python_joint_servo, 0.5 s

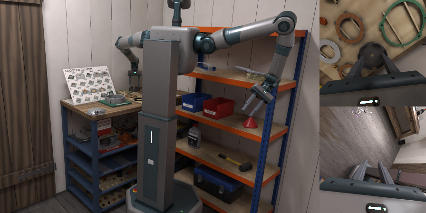R joints 10 112 -77 124 -71 61 -35, 17 -529 1027, -64 30 -71, -31 74 60, 42. L joints 75 71 -109 62 -77 58 -144, 511 721 901, 0 0 -100, -74 67 0, 66. Torso joints 874. Base. Camera -1505 -943 1470, 80 54 -28, 57 -82 4
right.servo_j([0.175, 1.961, -1.337, 2.167, -1.243, 1.070, -0.603])
right.gripper.move(0.042)
left.servo_j([1.304, 1.231, -1.910, 1.077, -1.345, 1.014, -2.508])
left.gripper.move(0.066)
torso.move(0.874)
base.move(0.000, 0.000, 0.000)

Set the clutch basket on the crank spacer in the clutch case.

right.gripper.move(0.043)
left.servo_j([1.281, 1.220, -1.908, 1.064, -1.340, 0.988, -2.512])
left.gripper.move(0.087)
